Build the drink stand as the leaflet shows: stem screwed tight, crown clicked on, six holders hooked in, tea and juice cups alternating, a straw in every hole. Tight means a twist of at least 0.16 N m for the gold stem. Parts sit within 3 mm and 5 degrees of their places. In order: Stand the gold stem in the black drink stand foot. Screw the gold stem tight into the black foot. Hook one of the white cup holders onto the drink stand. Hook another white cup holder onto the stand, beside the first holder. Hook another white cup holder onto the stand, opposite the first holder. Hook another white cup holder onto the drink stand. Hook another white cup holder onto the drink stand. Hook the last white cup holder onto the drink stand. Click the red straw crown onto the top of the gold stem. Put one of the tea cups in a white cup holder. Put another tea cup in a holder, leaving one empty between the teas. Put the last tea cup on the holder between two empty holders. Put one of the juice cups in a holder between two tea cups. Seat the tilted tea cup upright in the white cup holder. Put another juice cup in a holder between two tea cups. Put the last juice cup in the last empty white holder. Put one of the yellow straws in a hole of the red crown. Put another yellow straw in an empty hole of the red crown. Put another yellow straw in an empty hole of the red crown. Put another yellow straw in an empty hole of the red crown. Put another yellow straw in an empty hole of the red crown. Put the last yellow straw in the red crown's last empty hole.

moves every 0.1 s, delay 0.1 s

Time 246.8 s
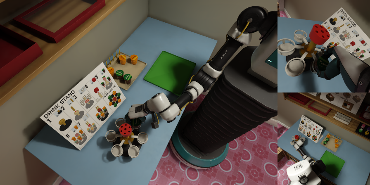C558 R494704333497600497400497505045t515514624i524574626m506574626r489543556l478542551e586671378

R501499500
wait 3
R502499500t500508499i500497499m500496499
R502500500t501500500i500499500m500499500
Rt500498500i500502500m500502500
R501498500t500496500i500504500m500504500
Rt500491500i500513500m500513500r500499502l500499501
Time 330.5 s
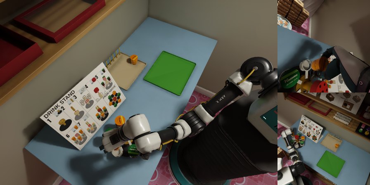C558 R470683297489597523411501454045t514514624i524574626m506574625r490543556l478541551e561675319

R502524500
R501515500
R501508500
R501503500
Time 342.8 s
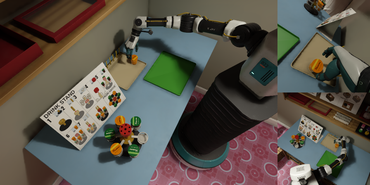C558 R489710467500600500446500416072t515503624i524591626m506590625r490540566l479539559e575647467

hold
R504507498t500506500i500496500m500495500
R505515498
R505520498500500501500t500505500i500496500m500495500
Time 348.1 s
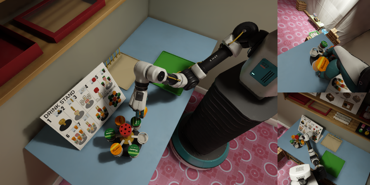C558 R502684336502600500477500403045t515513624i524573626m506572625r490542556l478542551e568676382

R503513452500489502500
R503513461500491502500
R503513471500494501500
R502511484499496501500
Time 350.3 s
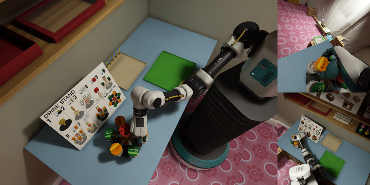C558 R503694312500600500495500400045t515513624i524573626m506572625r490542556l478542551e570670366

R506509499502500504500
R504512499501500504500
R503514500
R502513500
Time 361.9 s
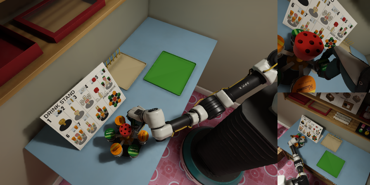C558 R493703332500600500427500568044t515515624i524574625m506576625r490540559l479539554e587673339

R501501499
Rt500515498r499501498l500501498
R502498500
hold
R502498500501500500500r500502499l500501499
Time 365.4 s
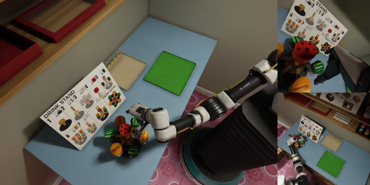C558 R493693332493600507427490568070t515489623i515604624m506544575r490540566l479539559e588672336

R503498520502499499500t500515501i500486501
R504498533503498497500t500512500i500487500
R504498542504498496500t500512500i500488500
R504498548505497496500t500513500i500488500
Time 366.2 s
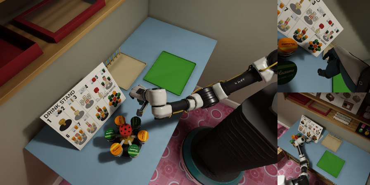C558 R496693363500599517422490561021t515521625i515571626m506544574r490540566l479539559e587678355

R505498553506497496500t500509500i500494500
R505498554506496495500t500504500i500497500
R505498554506496496500t500500499i500498499
R506497554506497496500t500504498i501494498m500500499r500500499
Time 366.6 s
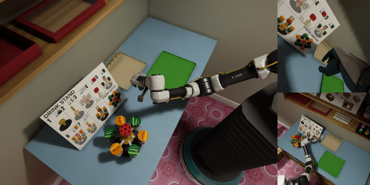C558 R497693385505597525418490556009t515530625i515563626m506544574r490540566l479539559e588679372

R506498554506497496500t500502500i499500500m500500501r499500500
R505498554506497496500i499502501m500500501
R505498554506496497500
R505498554506496497500
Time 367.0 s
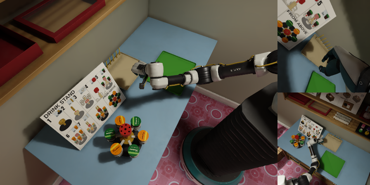C558 R499693407509594533415490552006t515531624i515562625m506544575r490540566l479540559e590676390

R506498554506497497500r501500500
R505498553506497497500
R505498550506497497500
R505498544506497497500
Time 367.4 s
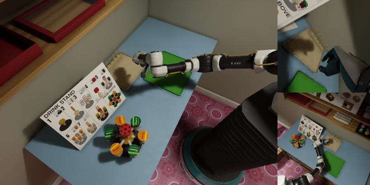C558 R500693429512591541412490547007t515531624i515563626m506544575r490540566l479540559e594669407

R504498535505497498500
R503498521
R502497508
hold
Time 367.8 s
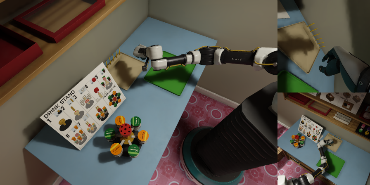C558 R502693441513588546411490544007t515531624i515563626m506544575r490540566l479540559e597663416

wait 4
R501498499
hold
hold
hold
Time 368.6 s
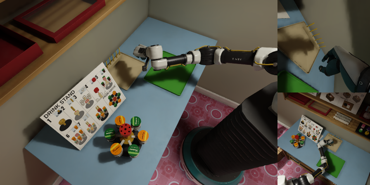C558 R501693441512588546411490544007t515531624i515563626m506544575r490540566l479540559e598663416

B500499501
B498495504
B496489508
B494482512
R501500502 B492476516
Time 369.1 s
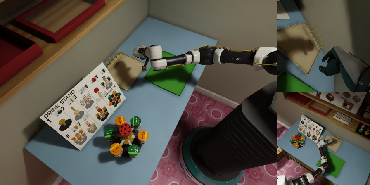C558 R500692441512588546410490543007t515531624i515563626m506544575r490540566l479540559e596663417

B490471519
B489467523
B488463525
B487460527
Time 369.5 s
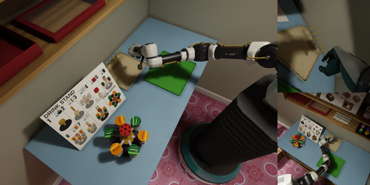C558 R492693444509588547408490538007t515531624i515563626m506544575r490540566l479540559e589663424

B486459528
B486459529
B486459528
B487460527
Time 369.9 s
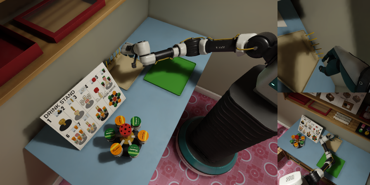C558 R479693446506588547405490531007t515531624i515563626m506544575r490540566l479540559e578663435

B488464525
B489468522
B491472519
B493478515
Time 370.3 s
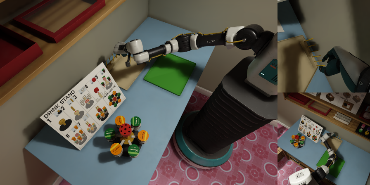C558 R468693448502588547403490524007t515531624i515563626m506544575r490540566l479540559e567663443

B494484511
B496490507
hold
hold
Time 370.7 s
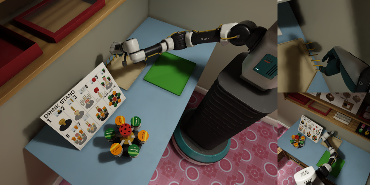C558 R462693448501588548403490520007t515531624i515563626m506544575r490540566l479540559e562663447

hold
hold
hold
R500502510500501500500
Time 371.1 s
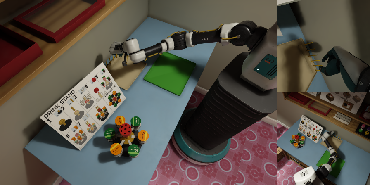C558 R463693447500588548403490520007t515531624i515563626m506544575r490540566l479540559e562663447

R500504519500503500500
R499507529500505500500
R499509534500506500500
R498511540500506500500
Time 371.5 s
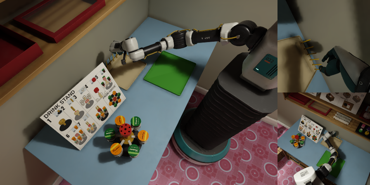C558 R462695454502588548403490524007t515531624i515563626m506544575r490540566l479540559e562662449

R498511543500506500500
R498511542500506500500
R499510540500506500500
R499508533500506501500
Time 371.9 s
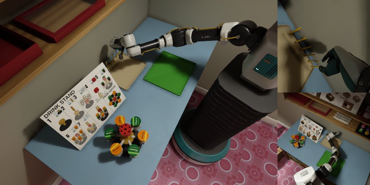C558 R461700471507588547406491532007t515531624i515563626m506544575r490540566l479540559e561660451

R500506526501505501500
R501504516
R502502510501501500500
hold
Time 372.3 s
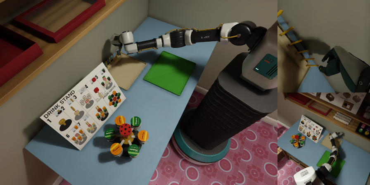C558 R460704482510588547408490538007t515531624i515563626m506544575r490540566l479540559e559659447

R502498501
hold
hold
hold
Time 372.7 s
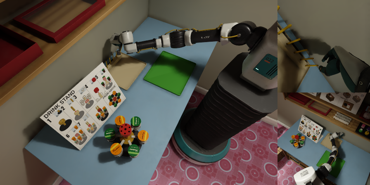C558 R460704483510588547408490538007t515531624i515563626m506544575r490540566l479540559e559659446

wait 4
R503497500
hold
hold
R503497499
hold
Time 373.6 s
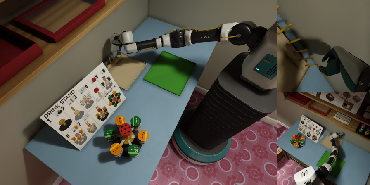C558 R460704483510588547408490538007t515531624i515563626m506544575r490540566l479540559e559659447

hold
R505503498
R506508496
R506511496
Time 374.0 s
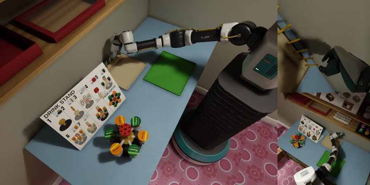C558 R460704483510588547408490538007t515531624i515563626m506544575r490540566l479540559e559659447

R504509497
R503507499
R503504499
R502501499
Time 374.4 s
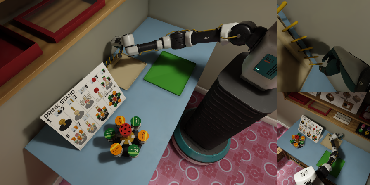C558 R461709482510588547408490538007t515531624i515563626m506544575r490540566l479540559e560661446

hold
hold
R503498500
hold
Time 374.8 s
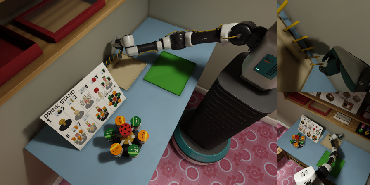C558 R461710482510588547408490538007t515531624i515563626m506544575r490540566l479540559e560662446

hold
R502497499
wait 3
Rt500505500i501494500
hold
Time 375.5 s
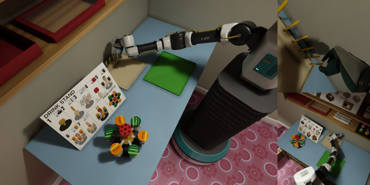C558 R461710482510588547408490538007t515531624i515563626m506544575r490540566l479540559e560662446

Rt500505500i501494500
Rt500505500i501494500
Rt499505500i500494500
Rt499503500
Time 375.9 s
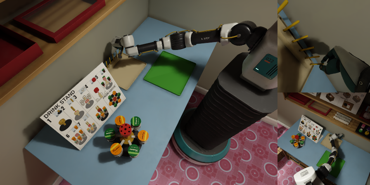C558 R461710482510588547408490538000t516537625i516556626m506544575r490540566l479540559e560662446

Rt501504498i501494497m500500499r500500499
Rt501507497i501494497m500500497r500500497l500500497
Rt502508497i501496498
Rt501508498m500500497r500500497
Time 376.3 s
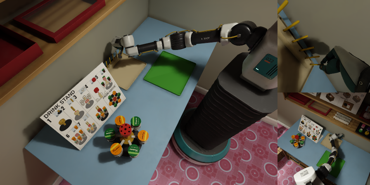C558 R461710482510588547408490538000t515536625i517551625m506544573r491540565l479540559e560662446

Rt501506498i500499499m500500497r499500497l500500498
Rm500500497l500501498
Rr500501498
R503497500t502507498
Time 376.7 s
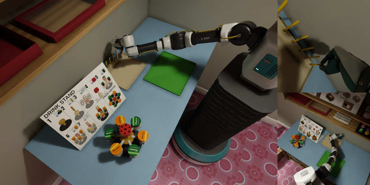C558 R461710482510588547408490538000t515535625i517551625m506544569r490540561l478540555e560662446

R503492500
R503486499
R503479499t500507499i501497499
R503474499
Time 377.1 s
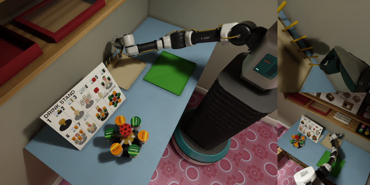C558 R461708482510588547408490538000t516538624i517549625m506544569r490541560l478541555e560661448

R503469497t500508499
R505469491499499500500t500506499i500499500m500500501r500500501l501499501
R509473476499497500500i499501500m500500502r500500502l501499502
R514479460500494500500t500505499i499501500m500500503r500499504l500499503
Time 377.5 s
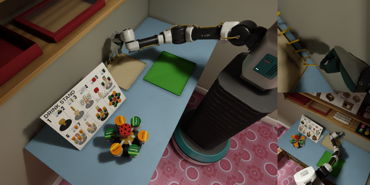C558 R462698481510588547408490538000t515538625i518549625m506544569r490541560l479540555e561655454

R517484449500492500500t500505499i500498500m500500503
R519485444500492500500t500504499i500499500l500500502
R519485443499492500500t501507498i501496499
R519485442499491499500t501507498i501494498m500500499r500501499l501500499
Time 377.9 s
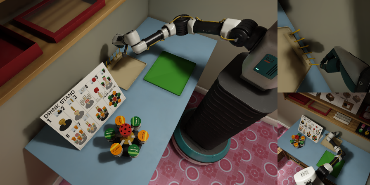C558 R467691463505588548405489529000t515540625i517552626m506544572r490540564l478539558e564646463

R518485443499491499500m500500498r500501498l500500498
R517485444499492500500m500500497
R517485444500492500500i501495498r499500498l500501498
R517485443500491500500t500505498m500500498
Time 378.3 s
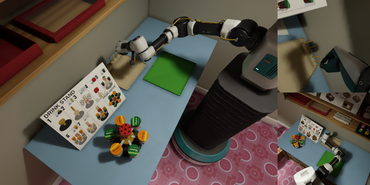C558 R473686441499588547402490517000t515541625i517552626m506544570r491541563l479539557e564652460

R517486443500491500500
R516486443500492500500r500500499
R514486443500492500500
R511485443500492499500i501495499
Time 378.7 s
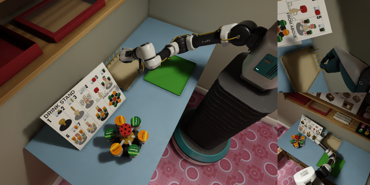C558 R480681418493588547401489505000t515541624i517552626m506544569r490541561l478540555e564671442

R508485443501491500500
R506484442500491500500t501504498
R504485442500491500500i501495498
R502484442500492500500
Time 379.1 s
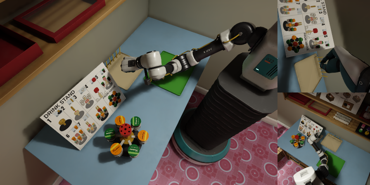C558 R483675395488588546401490493000t515541624i517552626m506544569r490541561l478540555e565680413

R500484443500492500500i500497499
R499483443500491500500t500504499i500501500m500500501r500500501
R498483444500491500500i500501500m500500502l501499501
R497484444500491501500r500500502
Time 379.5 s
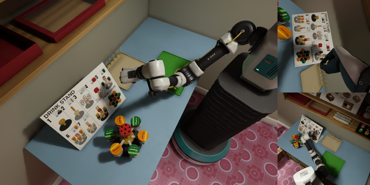C558 R482669372483588544402490482000t515539624i517550625m506544569r490541561l478540555e566678388

R497483443500491501500t500504499l500500502
R497484443500491501500t500503499i500501500m500500501l500500501
R497483443499492500500m500500501r500500501l500500501
R497484444499492500500m500500501
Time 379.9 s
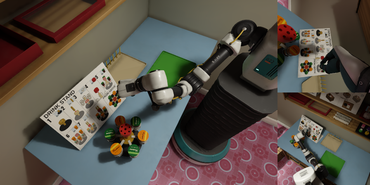C558 R480663349477588542405490470000t514539624i518550625m506544571r490541563l478540557e568669369

R498484447499492500500m500500501
R498486451500492501500
R499487458500493501500
R499490467499494501500
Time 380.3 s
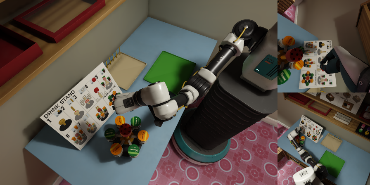C558 R478658327473588539409490460000t514538624i518550625m506544572r490541564l478540557e569657357

R500495479
R500499488499498500500
R501500495500499500500
hold
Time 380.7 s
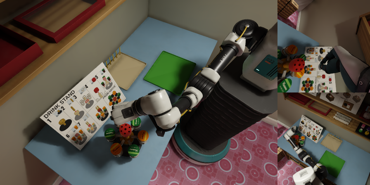C558 R478656317471588538411490455000t514538624i518550625m506544572r490541564l478540557e569650353

hold
hold
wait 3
R501499501
hold
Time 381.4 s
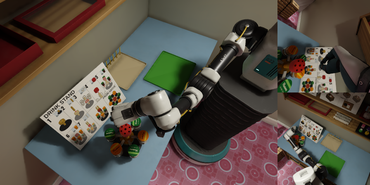C558 R478656317471588537411490455000t514538624i518550625m506544572r490541564l478540557e569650353

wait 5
Rt500503498i500502500
hold
Rt500504499i500501500
Rt500505499i501500500m500500499r500500499l500500499
R502500508500501500500t500503499i500502500
R502503519500503500500t500496499i498509501m500500501r500500501l501500501
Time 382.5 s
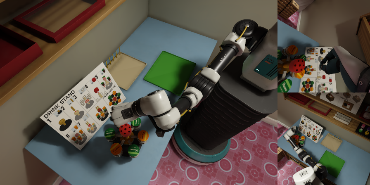C558 R477656317471588537411490455000t514538624i518550625m506544572r490541563l478540557e569650353

R501507532500505500500t500490500i498516502m500500503r500500502l500500502
R501510541500506500500t500490500i498517501r500500502l500500502
R501512548500507500500t500494500i498512500r500500502
R501514553500508500500i499504498l501500501
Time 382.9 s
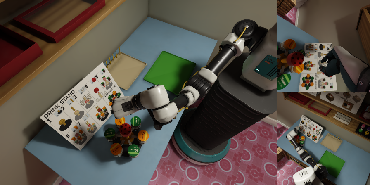C558 R477659328473588539409490460007t514531624i516561628m506544574r490541565l478539559e569658358

R501513555501509500500t500501500
R501514556501509500500
R501514556501509500500
R501514556500508500500t501501501
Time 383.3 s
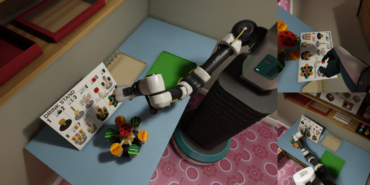C558 R477665349477588542405489470010t514529624i516565626m506544574r490541566l479539559e567669371

R501514555500508500500
R501513555500509500500
R501514555501509499500t500501500
R500514556501509500500
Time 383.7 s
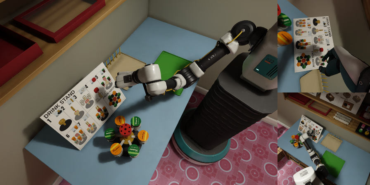C558 R477672372482588544402489481009t515530625i516565626m506544574r490541566l479539559e565677389

R499514556500508500500
R498513555500508500500
R497513555500509500500
R496514555500509500500
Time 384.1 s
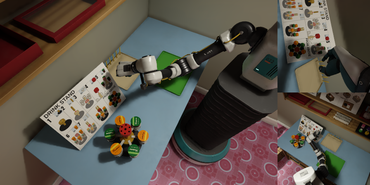C558 R476678394488588546401490493008t515531624i516565626m506544574r490541566l479539559e563679411

R494514555500508500500
R493513555500508500500
R492513554500509500500
R491514555500509500500
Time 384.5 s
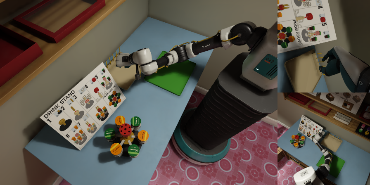C558 R474685417493588547401490504008t515531624i516565626m506544574r490541566l479539559e563674434

R491514555500508500500
R491513554501508500500
R491513554501508501500
R490514554500508501500
